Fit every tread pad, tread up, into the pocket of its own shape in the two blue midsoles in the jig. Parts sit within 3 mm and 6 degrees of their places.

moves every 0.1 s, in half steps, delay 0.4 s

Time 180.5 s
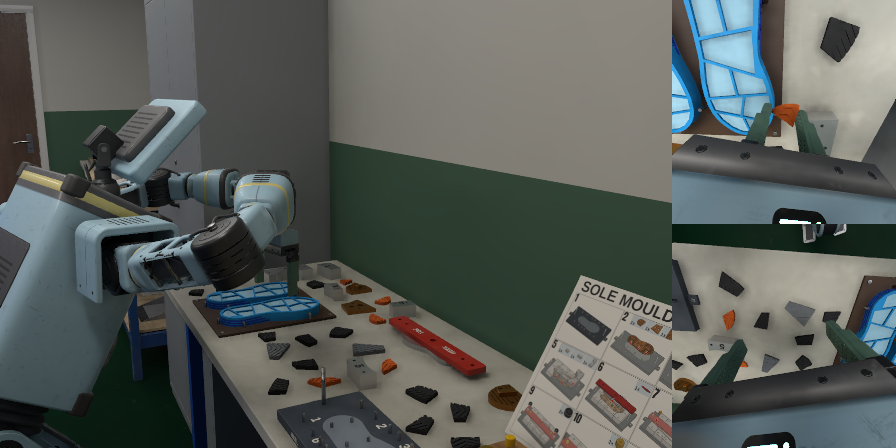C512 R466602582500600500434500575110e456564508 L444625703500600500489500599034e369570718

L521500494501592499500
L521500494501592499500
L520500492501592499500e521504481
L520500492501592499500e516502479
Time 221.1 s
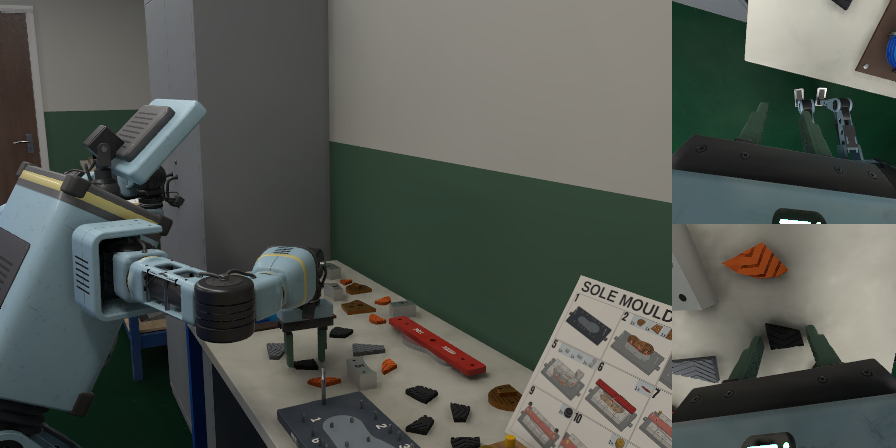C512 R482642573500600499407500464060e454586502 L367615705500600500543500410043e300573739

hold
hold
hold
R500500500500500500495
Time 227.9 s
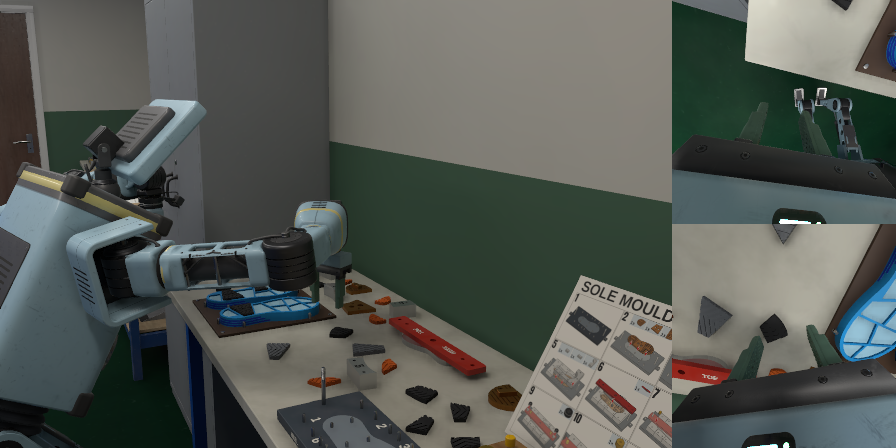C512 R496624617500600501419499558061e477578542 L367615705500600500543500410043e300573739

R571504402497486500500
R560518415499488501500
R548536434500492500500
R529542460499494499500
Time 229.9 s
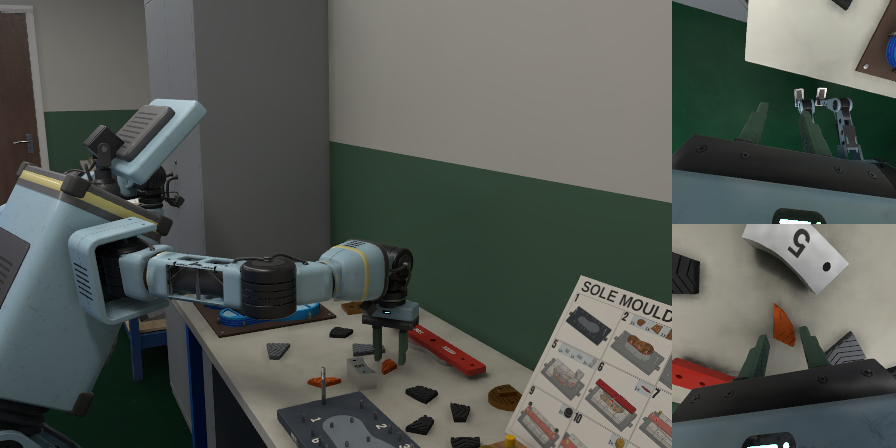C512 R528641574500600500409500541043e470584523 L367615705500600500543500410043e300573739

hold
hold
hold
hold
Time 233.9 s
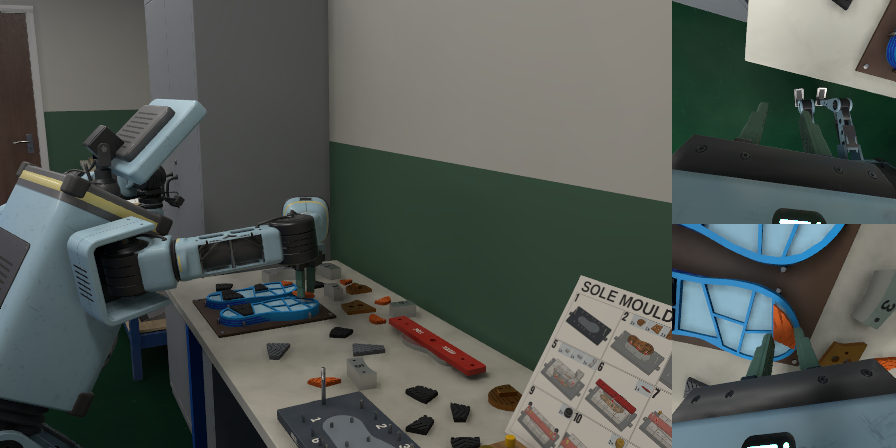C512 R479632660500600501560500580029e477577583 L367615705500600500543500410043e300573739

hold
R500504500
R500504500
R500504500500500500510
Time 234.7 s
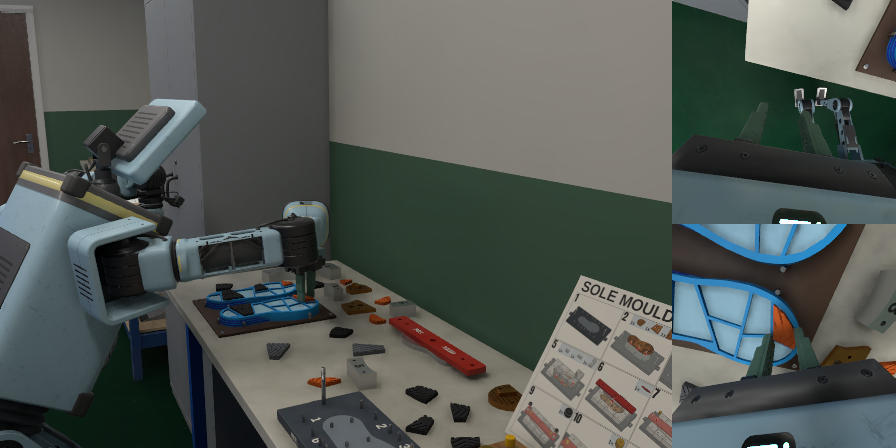C512 R479634660500600501560500580029e477578583 L367615705500600500543500410043e300573739

hold
R501480499
R505460493500498500540
R514450474500490500540
R525456447500480500540
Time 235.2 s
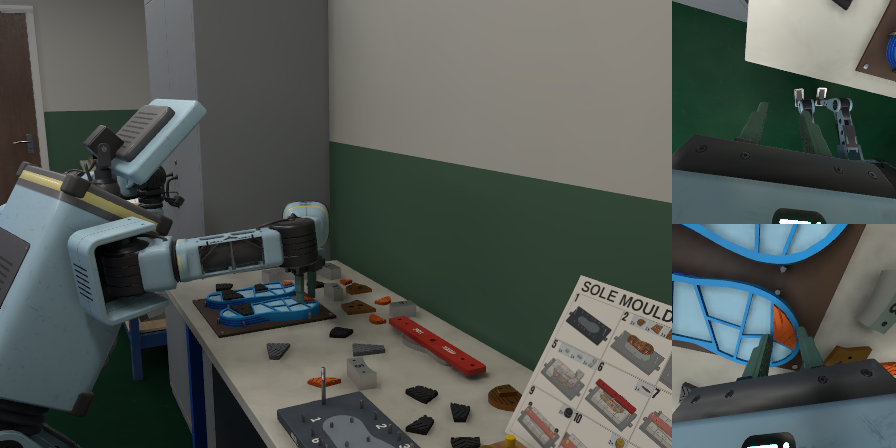C512 R479635660500600501560500580036e477578583 L367615705500600500543500410043e300573739

R540472417500470500528e508484420
R551490396500462500500
R556498383499458499500
R557500379499456499500
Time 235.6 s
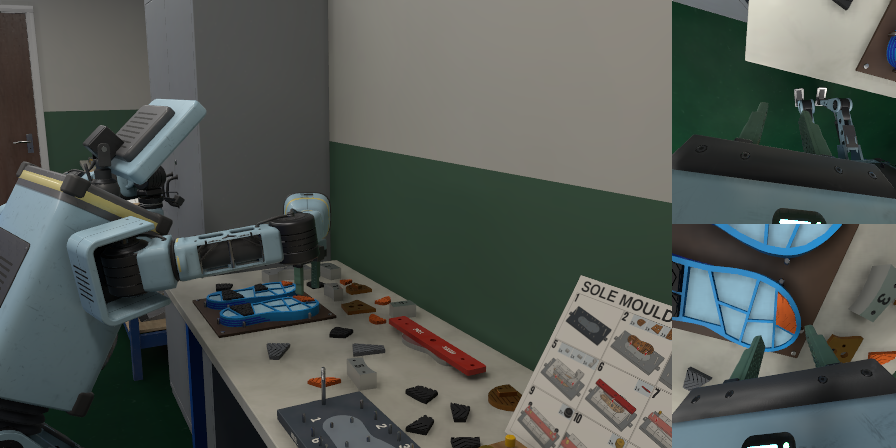C512 R482625655500600501554499584071e478575577 L367615705500600500543500410043e300573739

R557502379499456501500
R557500379499456501500e483508404
R559500381499454499500e478504411
R559500381499454499500
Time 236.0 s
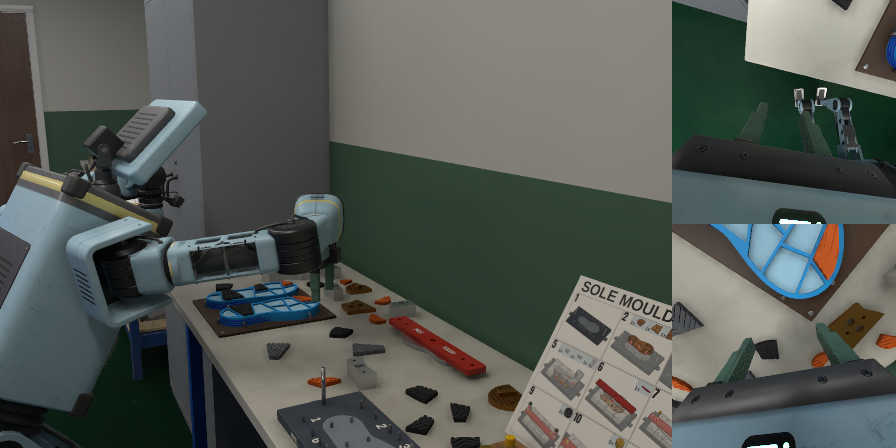C512 R492624634501600501530499596085e479575560 L367615705500600500543500410043e300573739

R557500379499454501500
R557500379499454501500
R557500379499456499500
R557500379499456499500
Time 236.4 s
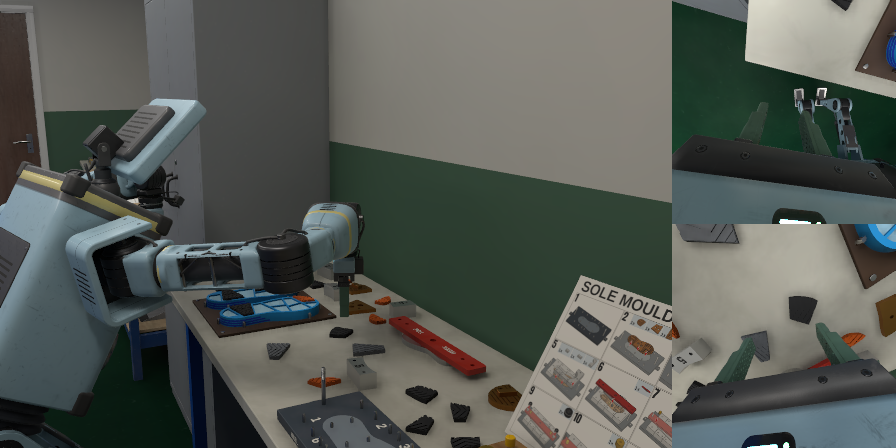C512 R507624604500600501492499600085e475578534 L367615705500600500543500410043e300573739

R557498379500454500500
R559500381500454500500
R557500382497456500500
R554502385497456500500
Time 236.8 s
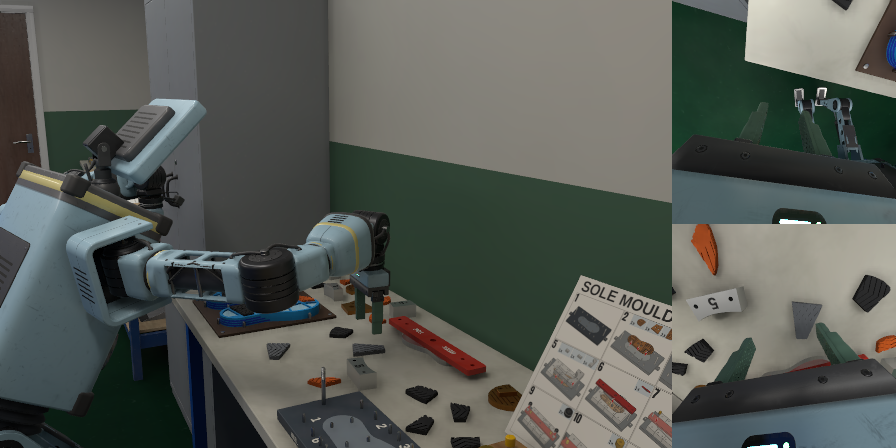C512 R520624578500600501459499591085e469581521 L367615705500600500543500410043e300573739

R548518399499460499500
R539534418499468499500e497498497 Le499500499
R525540450499480499500
R514536479
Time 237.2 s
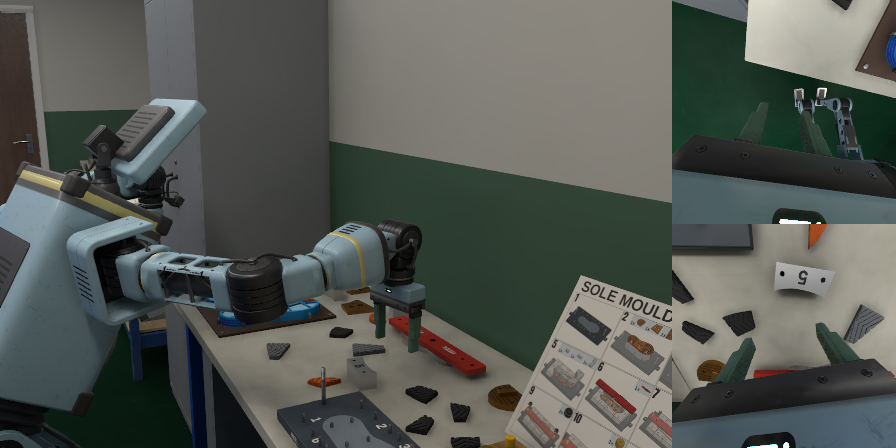C512 R532624552499600501431499573085e466582516 L367615705500600500543500410043e300573739

R505524493
R501508499500498500500
hold
hold
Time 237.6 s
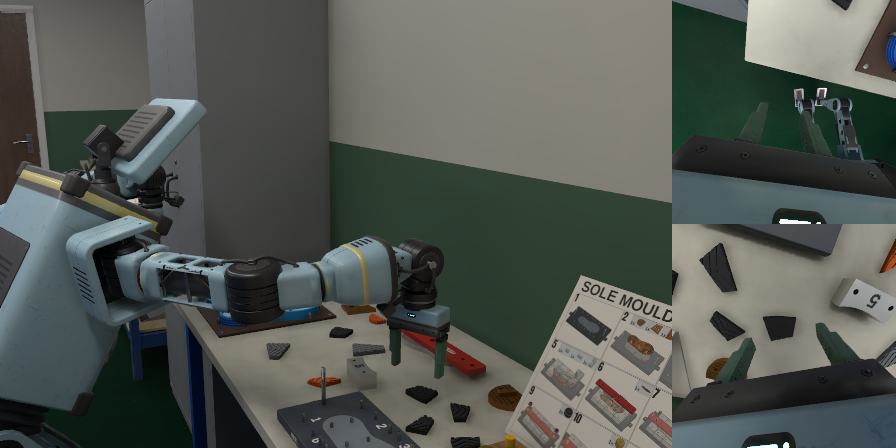C512 R538631540500600501421500561085e465582515 L367615705500600500543500410043e300573739

R500506503500500500482
R500514503
R500522500
R501528499
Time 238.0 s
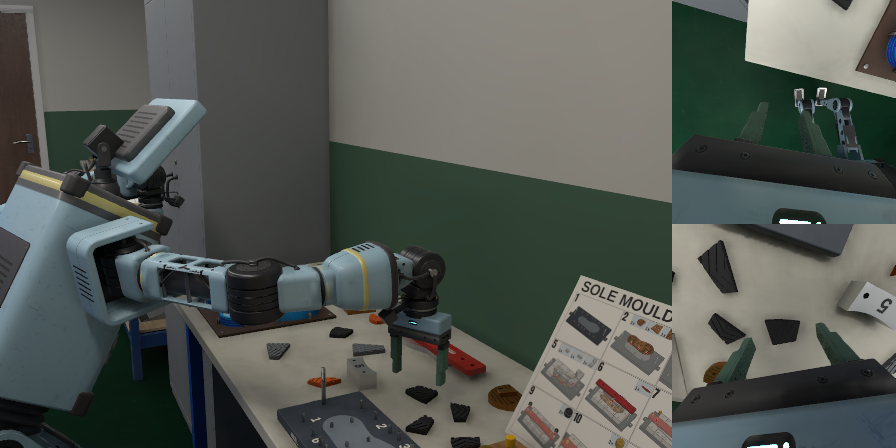C512 R538633540500600500420500560085e465583515 L367615705500600500543500410043e300573739

R500528497
R500526500
R500518500
R500512500
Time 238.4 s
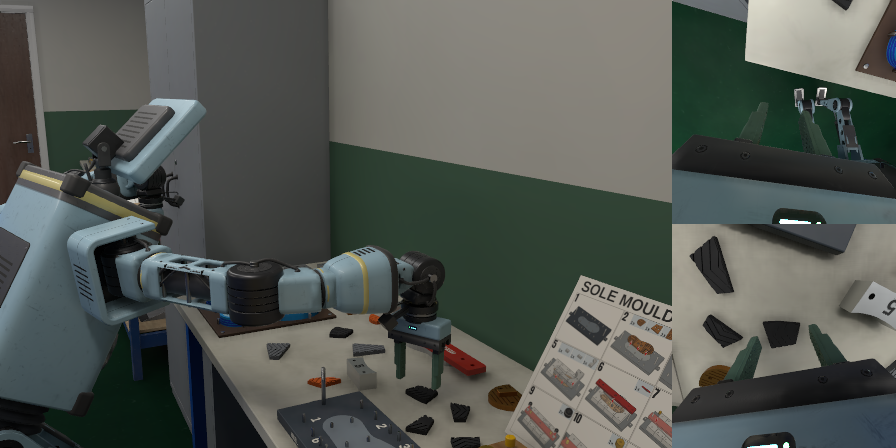C512 R538638540500600501420500560067e465584515 L367615705500600500543500410043e300573739

hold
hold
R500500500500500500482
hold
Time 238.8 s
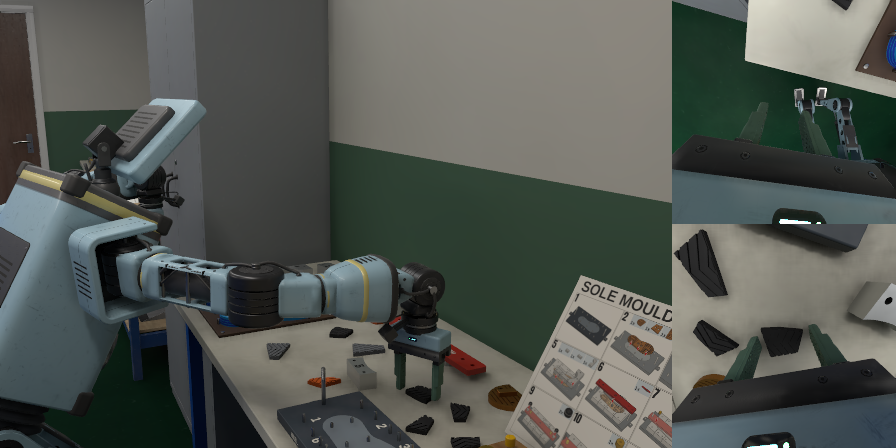C512 R539642540500600500420500560067e465585515 L367615705500600500543500410043e300573739

hold
hold
hold
R500500500500500500495
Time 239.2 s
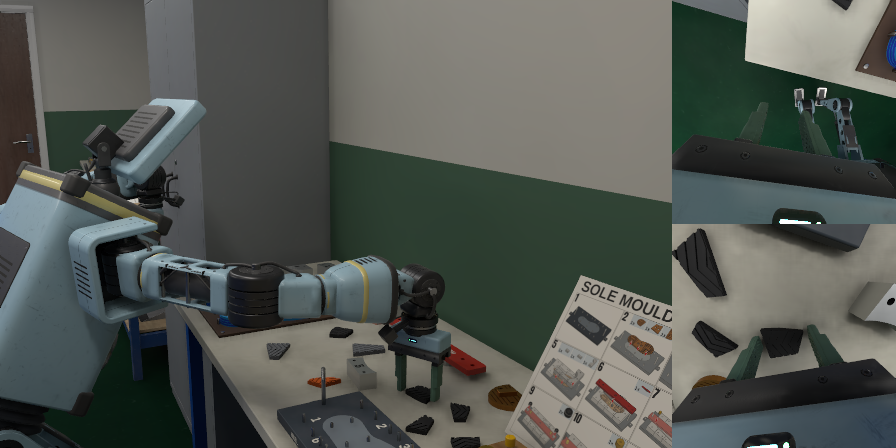C512 R539642540500600501420500560056e465585515 L367615705500600500543500410043e300573739

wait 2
R499480501
R495456507
R486428526500494500500
R471412548500488500500
R453408576500482500500
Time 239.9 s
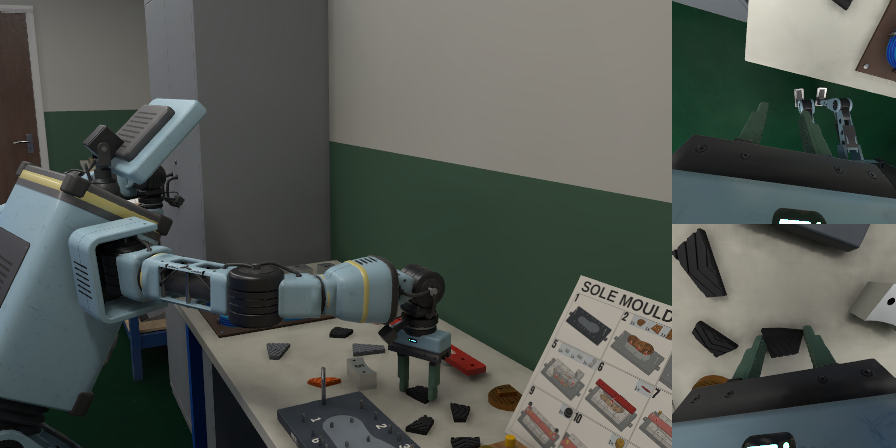C512 R538642540500600500420500560052e465585515 L367615705500600500543500410043e300573739

R441416595500476500500
R433444608501472501500
R429476612500472503500e509488516 Le499500499
R427494613500472503500e513488520
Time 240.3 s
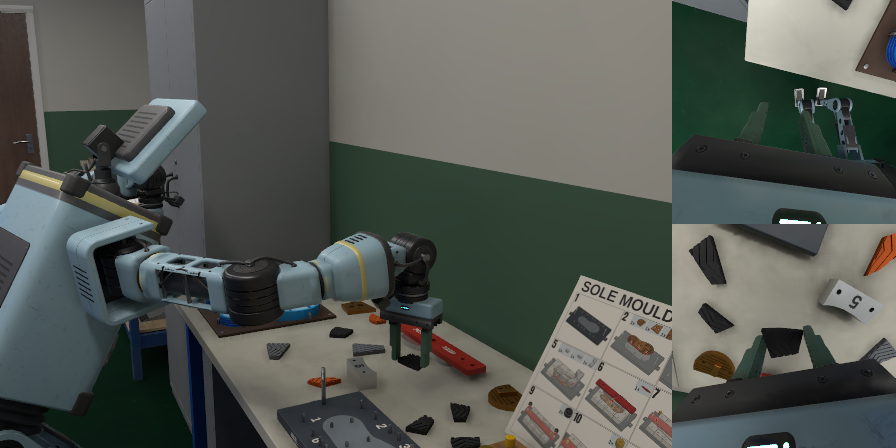C512 R534625547501600501417500555052e465583514 L367615705500600500543500410043e300573739

R427498613501470501500e517490528
R427502613501470501500e522486539
R429504615501472501500
R429502615501472501500
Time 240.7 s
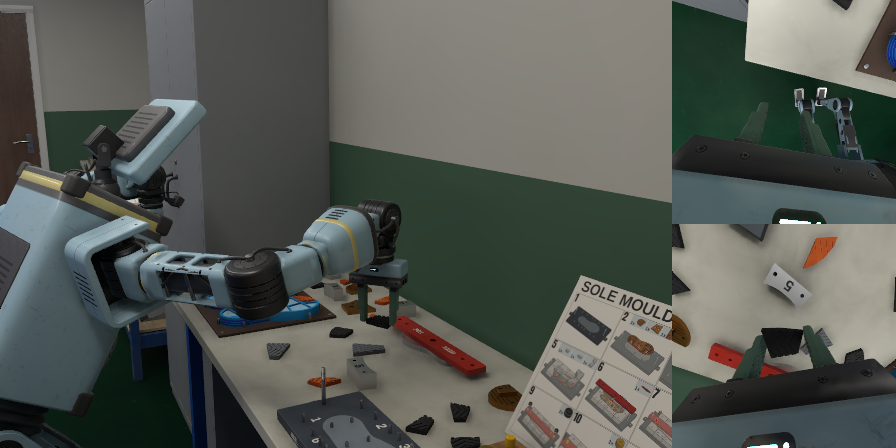C512 R519615570501600500407501537052e466580516 L367615705500600500543500410043e300573739

R427502613501472501500
R427502613501472501500
R427502613501470501500e526480585
R429500612501470501500e522478589
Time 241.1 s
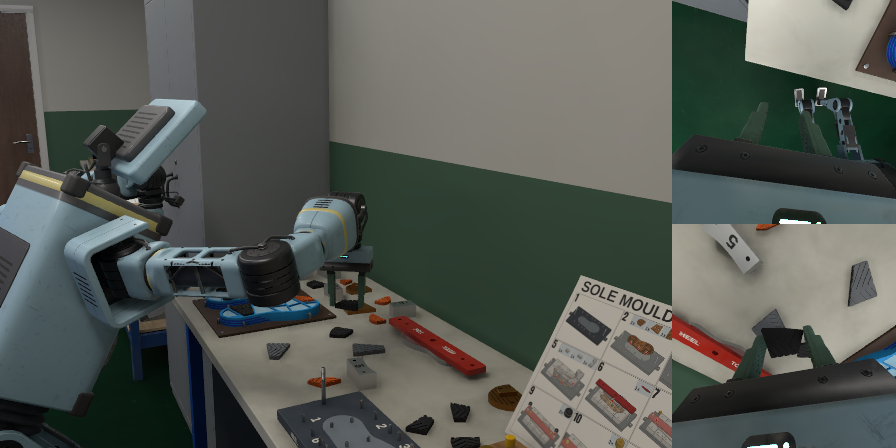C512 R503615594501600500401501516052e470577524 L367615705500600500543500410043e300573739

R429498612501472501500e517480596
R427502610501472501500
R427502610501472501500
R427500610500472500500
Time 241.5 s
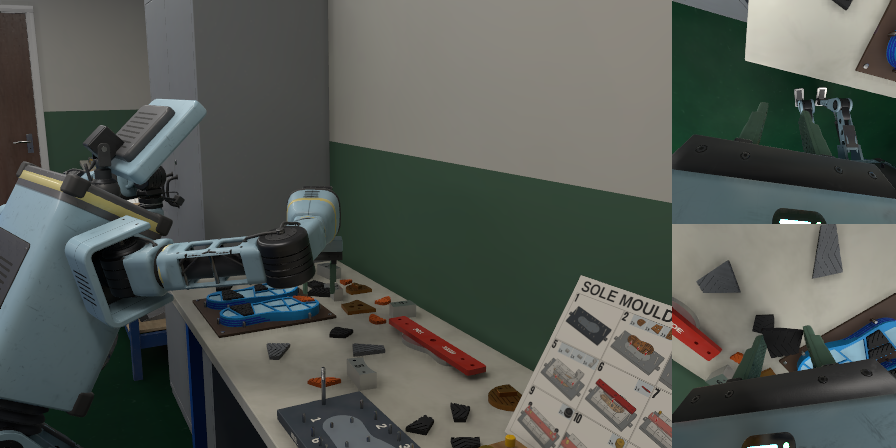C512 R485615621500600500400500491052e477573546 L367615705500600500543500410043e300573739

R429500612500472500500e488490617
R430510610501472501500e480492614
R432522606503474500500e474502605
R441548590501476499500e475520591
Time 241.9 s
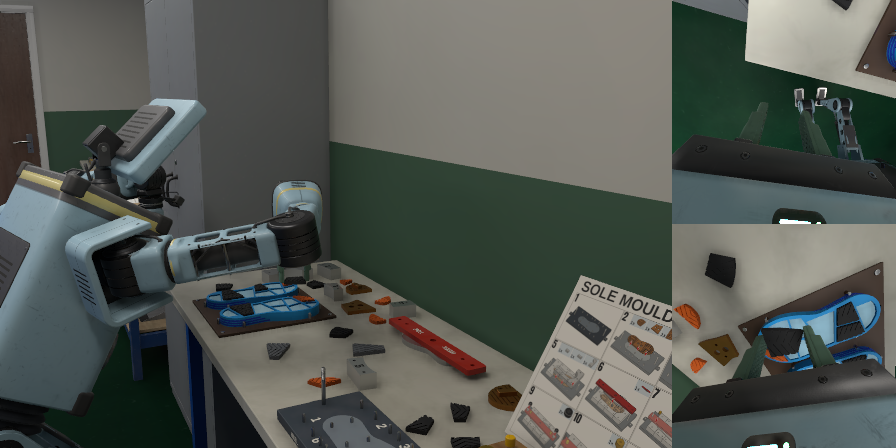C512 R471615642500600500404500473052e479571563 L367615705500600500543500410043e300572739

R453568570500482500500e477534573
R473564544501488501500e485532546
R488548519
R497524506
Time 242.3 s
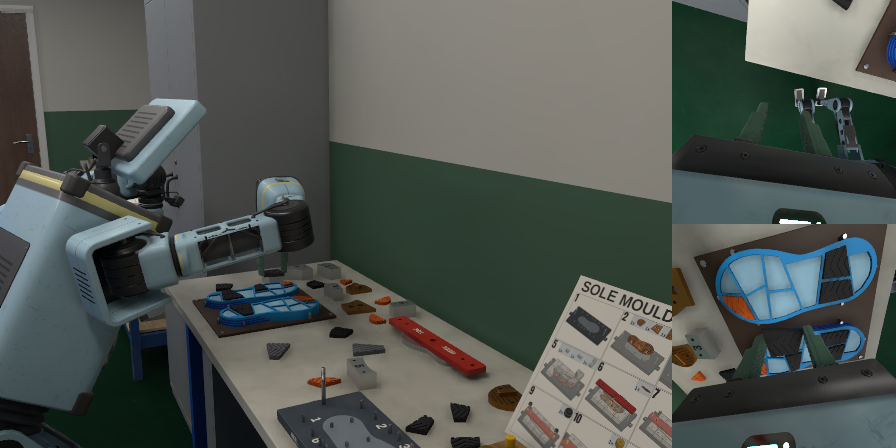C512 R455619666500600500411500454052e475570589 L367615705500600500543500410043e300572739

hold
hold
R501504499
R501510499
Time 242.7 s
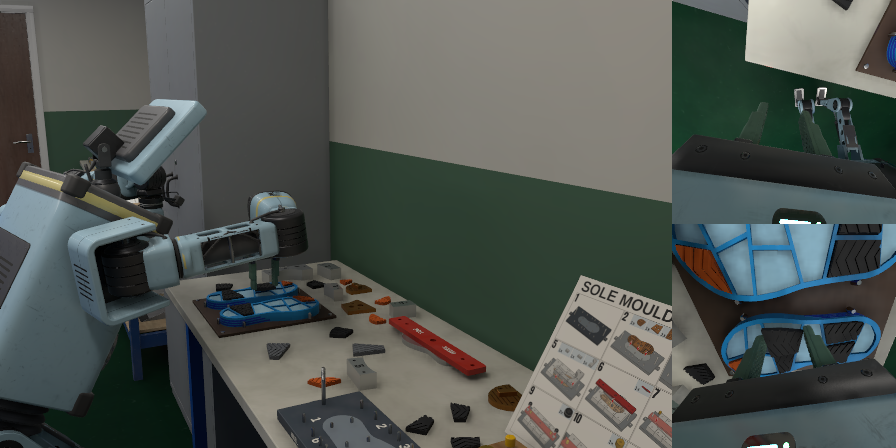C512 R450631674499600500415499447052e471577600 L367615705500600500543500410043e300573739

R501512499
R500508500
R500506500
R500506500
R500506500
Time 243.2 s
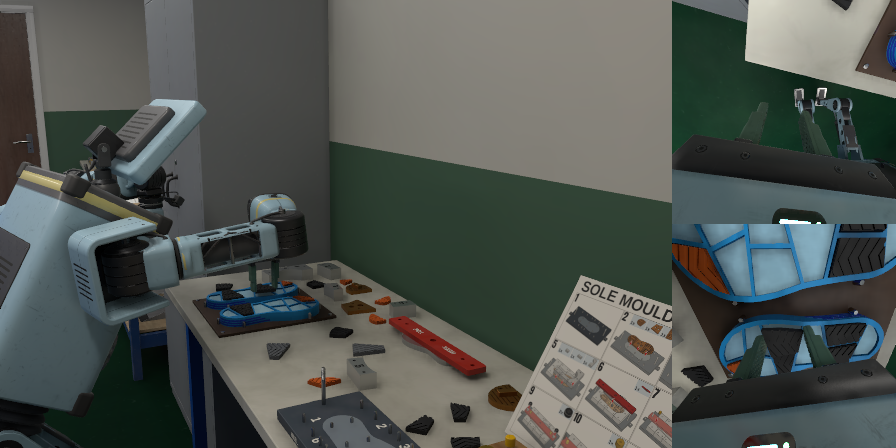C512 R450633674499600500415499448052e471578600 L367615705500600500543500410043e300573739

R500504500
R500504500
R500504500500500500510
R500504500500500500507
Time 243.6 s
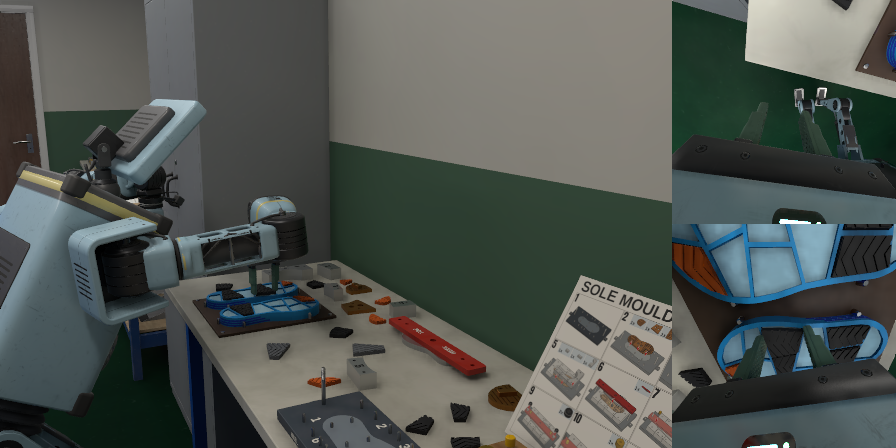C512 R450634674499600500415499448052e471579600 L367615705500600500543500410043e300573739

R500502500
hold
hold
hold
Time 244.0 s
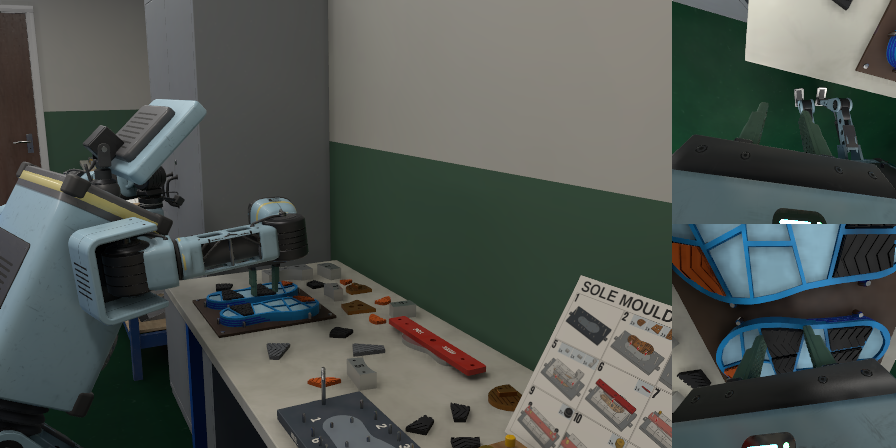C512 R450635674499600500415499448052e471579600 L367615705500600500543500410043e300573739

R501482499
R506462497500500500483
R523450490
R545448481
R571464468500498500500e514480462
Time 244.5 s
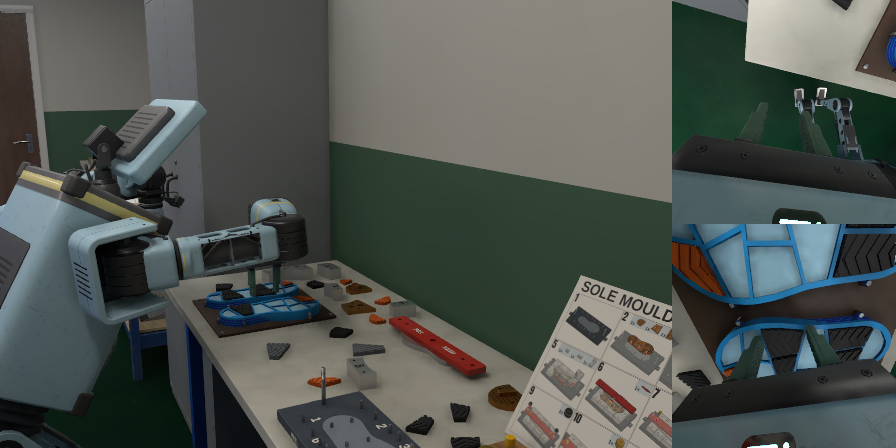C512 R450634674499600500415499448059e471579600 L367615705500600500543500410043e300573739

R591488457e519492447
R607498451499498499500e519502444
R613502448e516506447
R613502448e513506452
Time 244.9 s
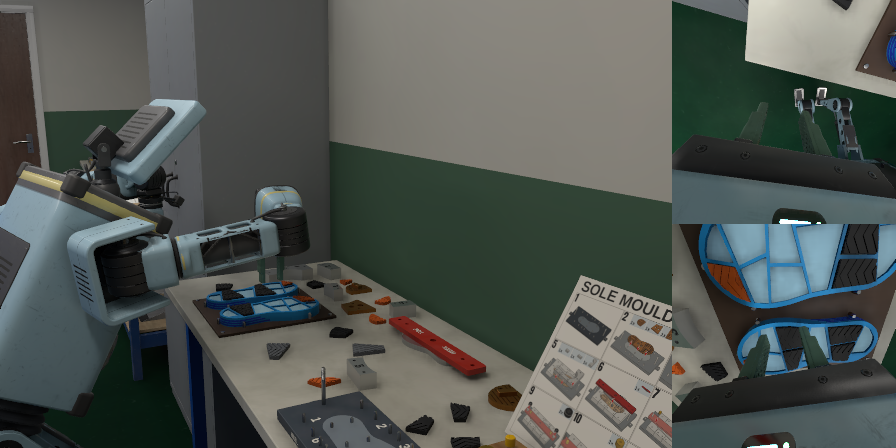C512 R457624671499600500415499447042e472575596 L367615705500600500543500410043e300573739

R611502447500498500500e510506455
R611502447e508504468
R613500448500498497500
R610500448
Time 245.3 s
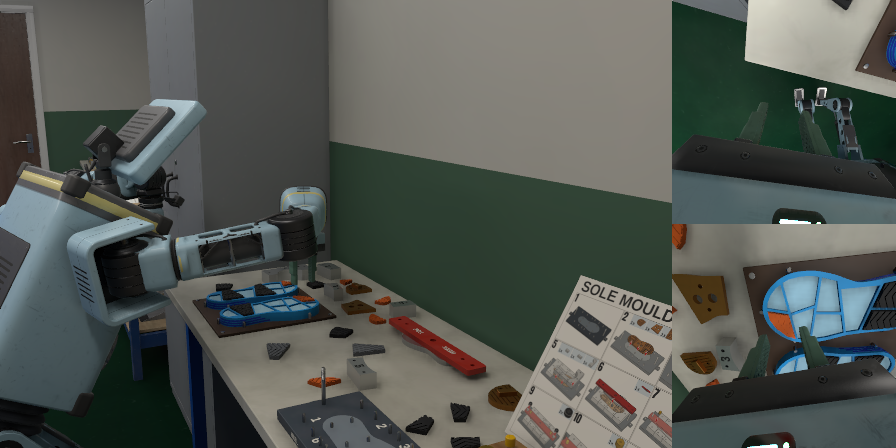C512 R480623660500600500416499446042e476575585 L367615705500600500543500410043e300573739

R604504451499498499500
R589522458
R569538469
R542542481
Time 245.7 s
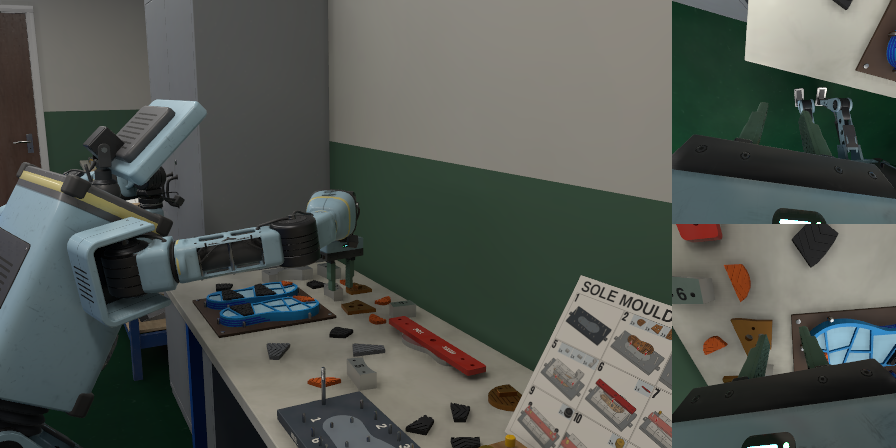C512 R505623649500600500417500445042e478576577 L367615705500600500543500410043e300573739

R517534492e500510500
R504520499
hold
hold
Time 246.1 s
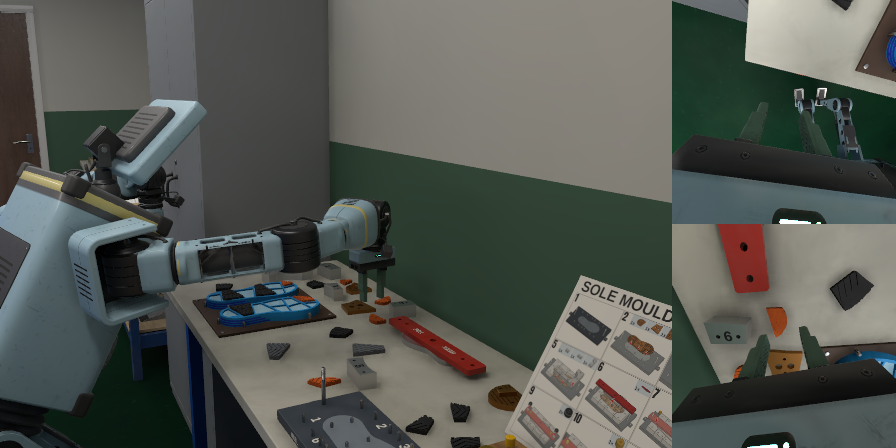C512 R523630641500600500417499444042e479580578 L367615705500600500543500410043e300573739

R500500500
hold
R500506500
R500514500500498500500
R500524500
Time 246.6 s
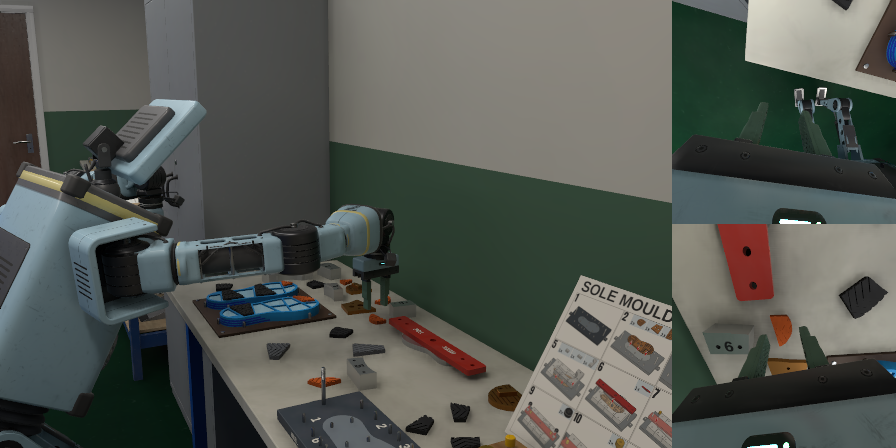C512 R524632640500600499417500444042e479581578 L367615705500600500543500410043e300573739

R501528501
R501528501500498500500
R500524500
R500518500
R500510500
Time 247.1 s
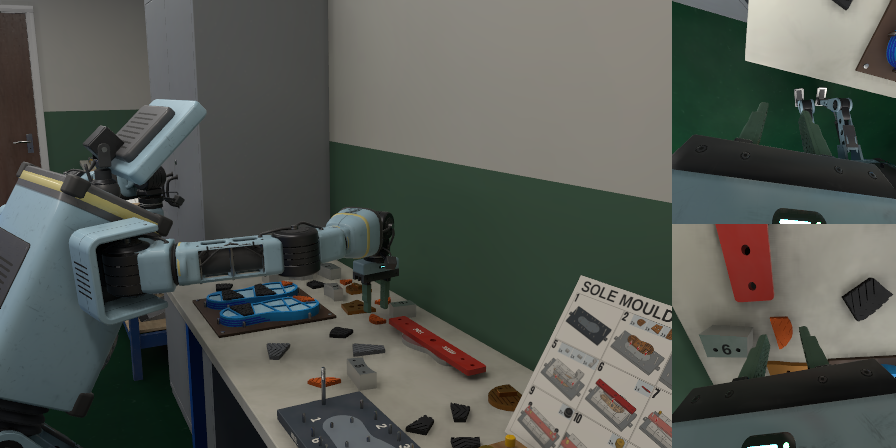C512 R524636640500600499417500444042e479583578 L367615705500600500543500410043e300573739

R500504500
hold
hold
R500500500500500500483
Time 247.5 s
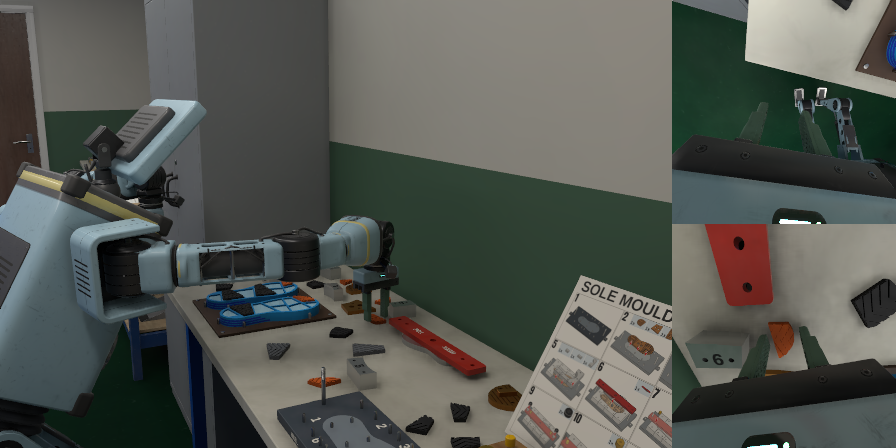C512 R524641641500600499418500443042e479585578 L367615705500600500543500410043e300573739

hold
hold
hold
hold
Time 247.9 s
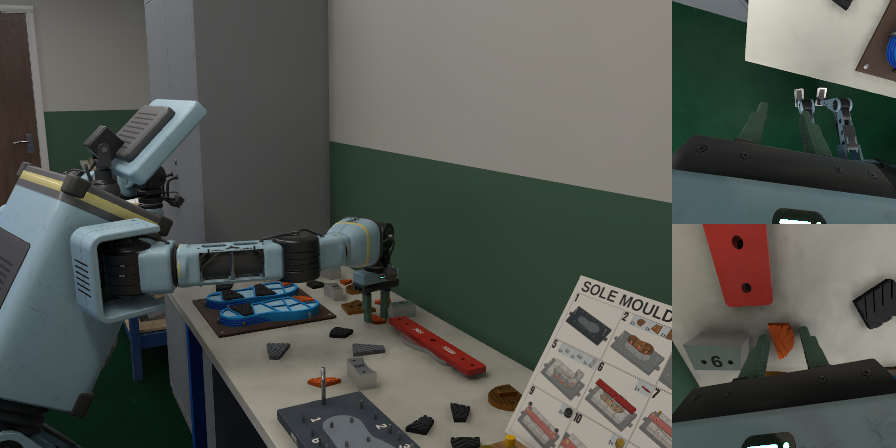C512 R524641641500600499418500443042e479585578 L367615705500600500543500410043e300573739

R500500500500500500495
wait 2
R499478501
R493454501
R469430499e502464476
R441422498e502456458
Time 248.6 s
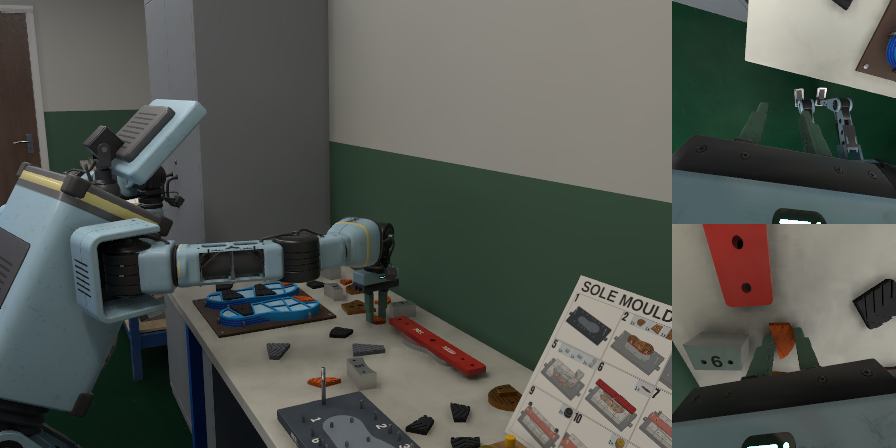C512 R524641641500600499418500443029e479585578 L367615705500600500543500410043e300573739

R411442498
R388472497501498501500
R373492495
R366496493500498503500e502492463
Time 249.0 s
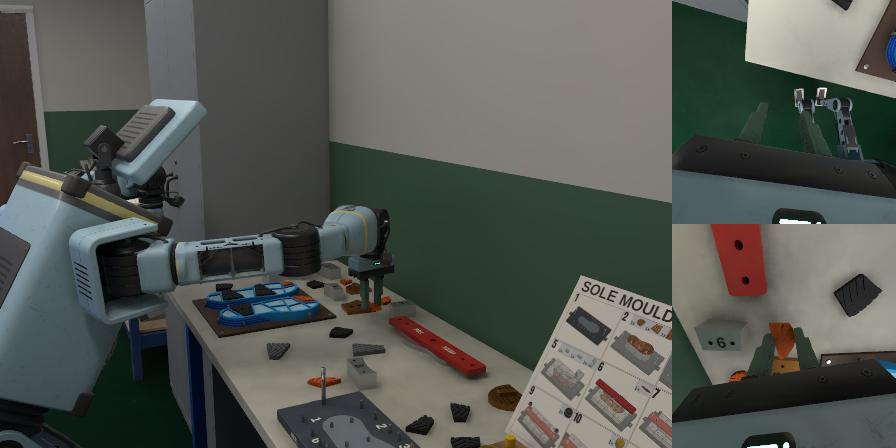C512 R517628640501600500418501443029e479578573 L367615705500600500543500410043e300573739

R363498496
R361500497500498503500
R361500497
R362500494500498503500e498488513
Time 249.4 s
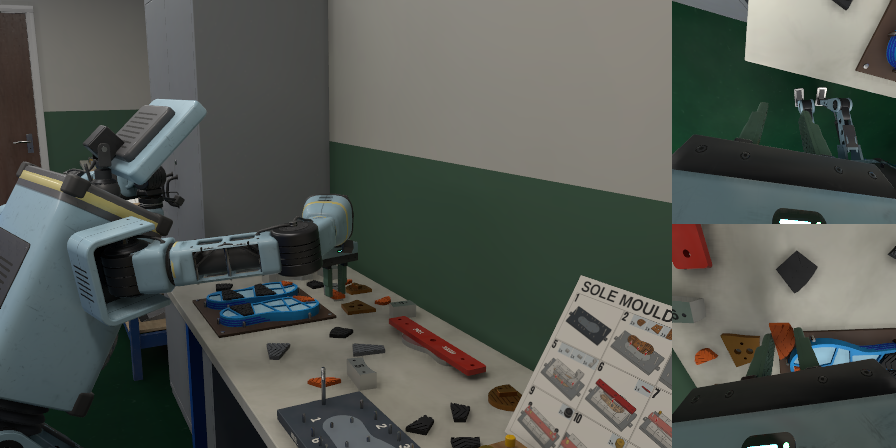C512 R491624639501600500419501442029e480576563 L367615705500600500543500410043e300573739

R362500494
R366500496500498503500
R380510496
R401520496
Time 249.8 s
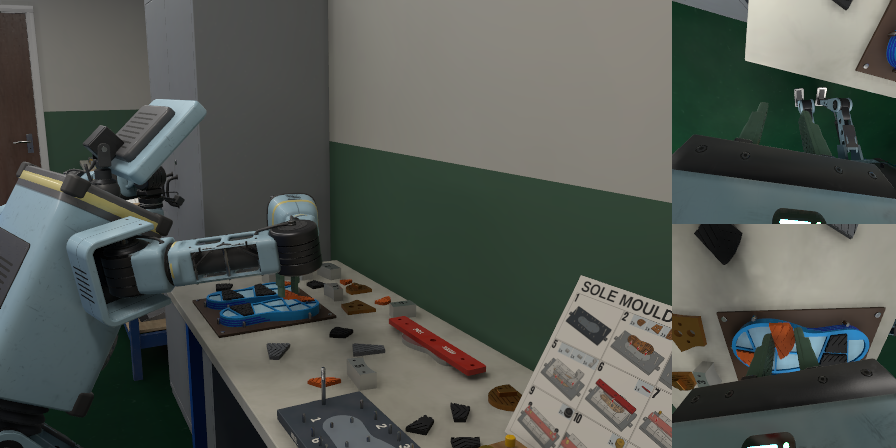C512 R465624638501600500419501441029e480575562 L367615705500600500543500410043e300573739

R435532497e497506535
R467536500e501508521
R487524501
hold
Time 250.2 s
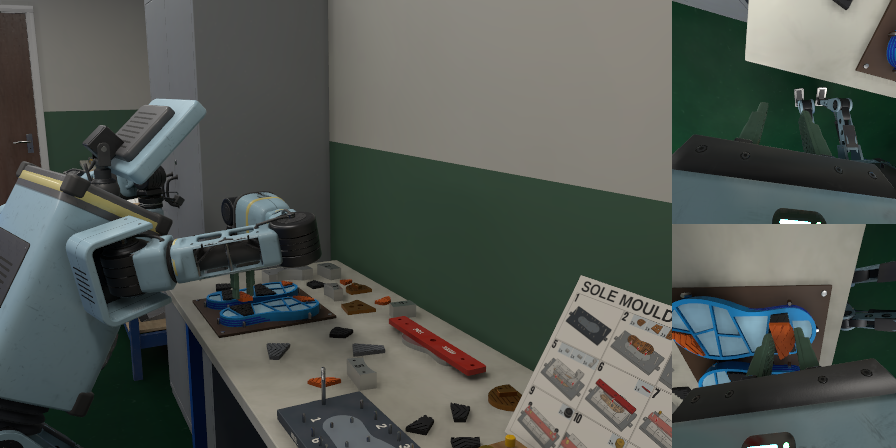C512 R438626636501600500420500440029e479573569 L367615705500600500543500410043e300572739

hold
hold
R501504499
R501510499
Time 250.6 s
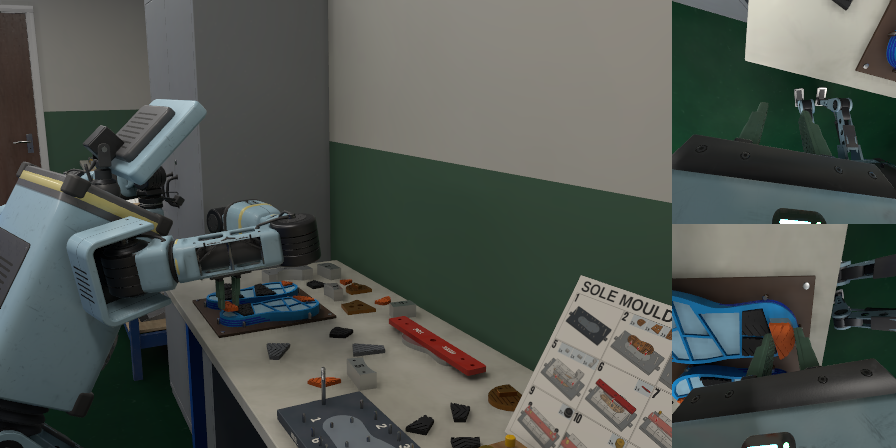C512 R432632636500600499420500440029e479575575 L367615705500600500543500410043e300573739

R501512499
R500508500
R500506500
R500506500
hold
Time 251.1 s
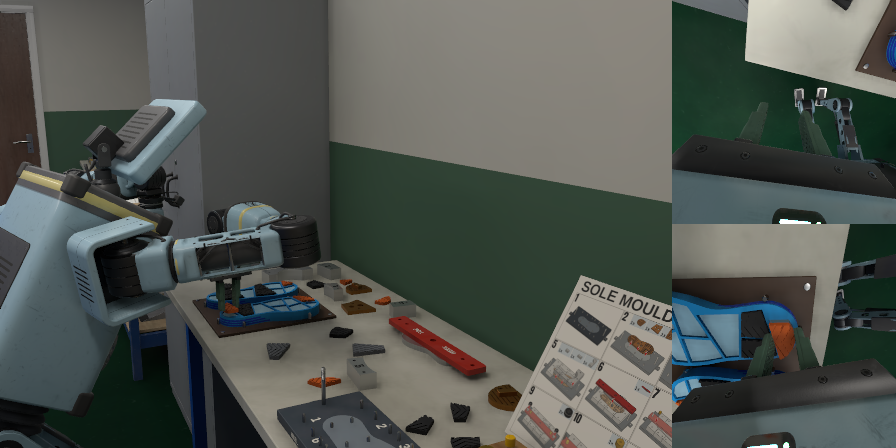C512 R432633636500600500420500440029e479575574 L367615705500600500543500410043e300573739

R500502500500500500510
R500500500500500500507
hold
hold
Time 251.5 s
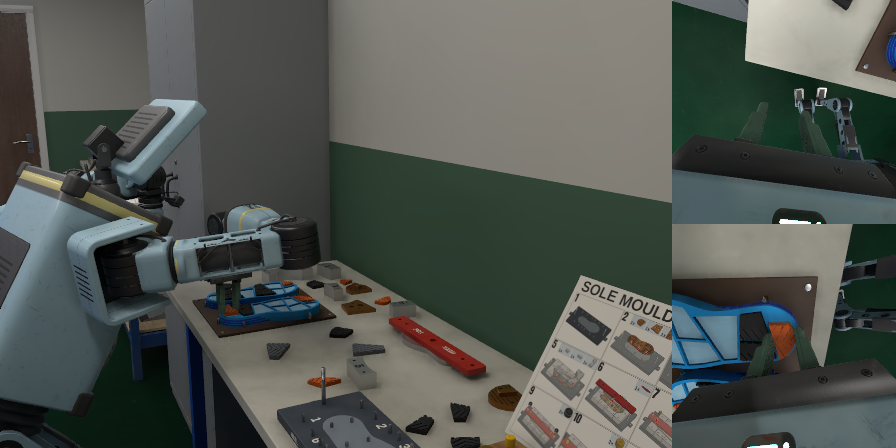C512 R432634636500600500420500440029e479576575 L367615705500600500543500410043e300573739

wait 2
R500484500500498500500
R504466496500496500540
R515454481500488500540
R527456461500478500540
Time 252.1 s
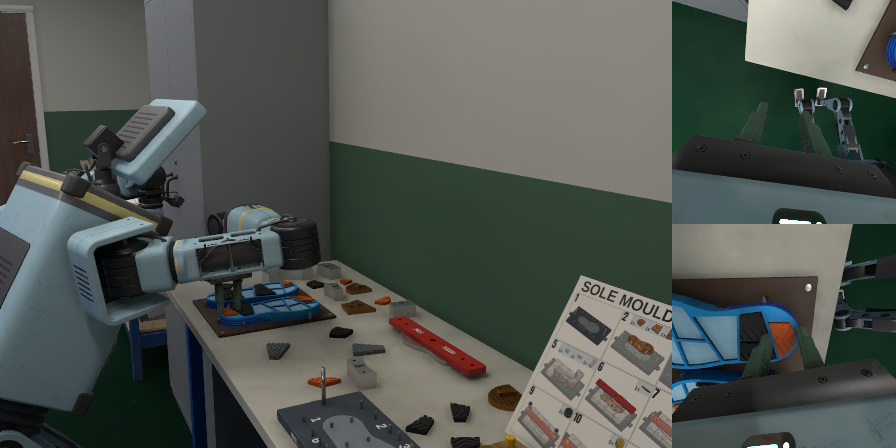C512 R432634636500600500420500440036e479576575 L367615705500600500543500410043e300573739

R545472437500466500540
R560490418500454500534
R569500407500446500500e487520371
R571502402499442499500e476518365
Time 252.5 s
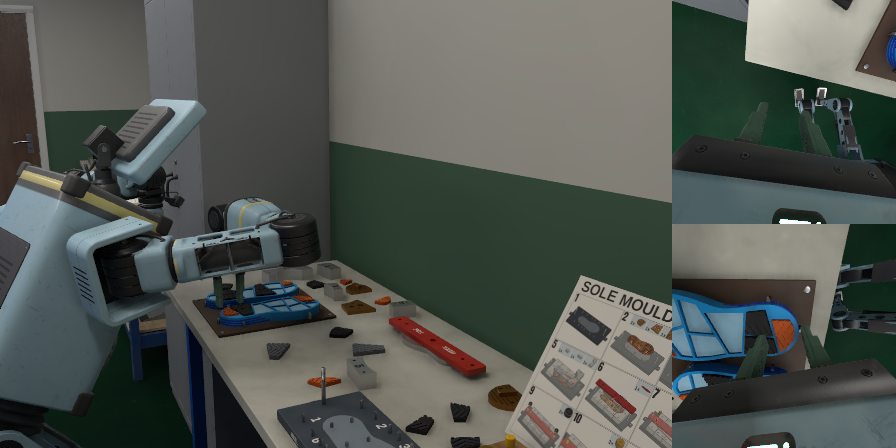C512 R433628634500600499423500437054e479574572 L367615705500600500543500410043e300573739

R571500402500442497500e461516372
R568504405499444499500
R559520419499452499500
R545538437499464499500
